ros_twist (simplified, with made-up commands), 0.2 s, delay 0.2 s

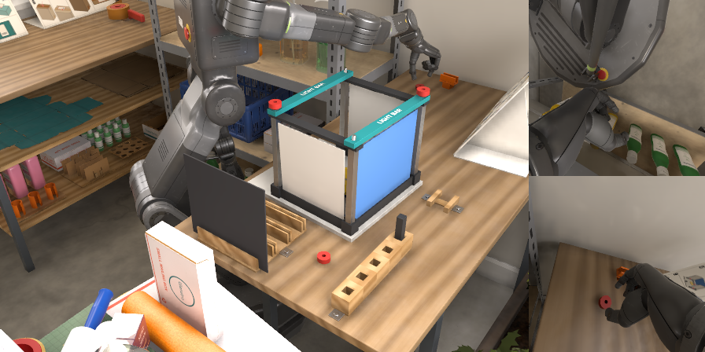R 672 -15 855, 0 0 -100, 100 1 0, 27, tips 15 18 124, 15 76 125, 6 43 74, -10 40 66, -21 39 60. L 56 309 388, 14 72 -68, -8 69 72, 27, tips 15 -17 124, 15 -76 126, 7 -44 74, -10 -40 66, -21 -39 59. Base. Camera -359 -1477 1629, 25 79 -56, 94 -33 -5

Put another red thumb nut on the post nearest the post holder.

right_twist: {linear: {x: -0.001, y: -0.001, z: -0.070}, angular: {x: 0.00, y: 0.00, z: 0.00}}
right_gripper: {position: 0.028}
right_thumb: {thumb_x: 0.000, thumb_y: 0.000, thumb_z: 0.000}
right_index: {index_x: 0.000, index_y: 0.000, index_z: 0.000}
right_middle: {middle_x: 0.000, middle_y: 0.000, middle_z: 0.000}
right_ring: {ring_x: 0.000, ring_y: 0.000, ring_z: 0.000}
right_little: {little_x: 0.000, little_y: 0.000, little_z: 0.000}
left_twist: {linear: {x: 0.000, y: 0.000, z: 0.000}, angular: {x: 0.00, y: 0.00, z: 0.00}}
left_gripper: {position: 0.027}
left_thumb: {thumb_x: 0.000, thumb_y: 0.000, thumb_z: 0.000}
left_index: {index_x: 0.000, index_y: 0.000, index_z: 0.000}
left_middle: {middle_x: 0.000, middle_y: 0.000, middle_z: 0.000}
left_ring: {ring_x: 0.000, ring_y: 0.000, ring_z: 0.000}
left_little: {little_x: 0.000, little_y: 0.000, little_z: 0.000}
cmd_vel: {linear: {x: 0.000, y: 0.000}, angular: {z: 0.00}}
